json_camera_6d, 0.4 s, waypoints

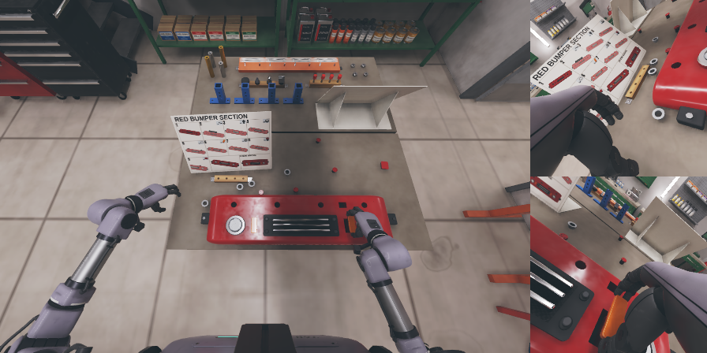R 357 195 745, 0 33 94, 2 -94 33, 64, tips 15 5 124, 24 84 125, 5 85 125, -12 42 57, -27 39 52. L -391 103 746, 2 34 94, -57 77 -27, 64, tips 15 -8 124, 24 -86 125, 5 -86 126, -11 -40 66, -27 -37 59. Base. Head 0 69. Camera 875, 0 -36 -93
{"right": {"position": [0.357, 0.195, 0.745], "rotation": [-1.000, -0.016, 0.004, 0.017, -0.943, 0.332], "gripper": 0.064, "thumb": [0.015, 0.005, 0.124], "index": [0.024, 0.084, 0.125], "middle": [0.005, 0.085, 0.125], "ring": [-0.012, 0.042, 0.057], "little": [-0.027, 0.039, 0.052]}, "left": {"position": [-0.391, 0.103, 0.746], "rotation": [0.820, 0.533, -0.210, -0.573, 0.773, -0.272], "gripper": 0.064, "thumb": [0.015, -0.008, 0.124], "index": [0.024, -0.086, 0.125], "middle": [0.005, -0.086, 0.126], "ring": [-0.011, -0.040, 0.066], "little": [-0.027, -0.037, 0.059]}, "base": [0.000, 0.000, 0.000], "head": [-0.001, 1.201]}

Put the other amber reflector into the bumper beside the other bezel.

{"right": {"position": [0.357, 0.205, 0.770], "rotation": [-1.000, 0.004, 0.007, -0.001, -0.940, 0.341], "gripper": 0.050, "thumb": [0.016, 0.012, 0.125], "index": [0.024, 0.080, 0.125], "middle": [0.005, 0.083, 0.124], "ring": [-0.011, 0.041, 0.058], "little": [-0.027, 0.039, 0.053]}, "left": {"position": [-0.391, 0.103, 0.746], "rotation": [0.820, 0.533, -0.210, -0.573, 0.773, -0.272], "gripper": 0.064, "thumb": [0.015, -0.008, 0.124], "index": [0.024, -0.086, 0.125], "middle": [0.005, -0.086, 0.126], "ring": [-0.011, -0.040, 0.066], "little": [-0.027, -0.038, 0.059]}, "base": [0.000, 0.000, 0.000], "head": [-0.002, 1.201]}
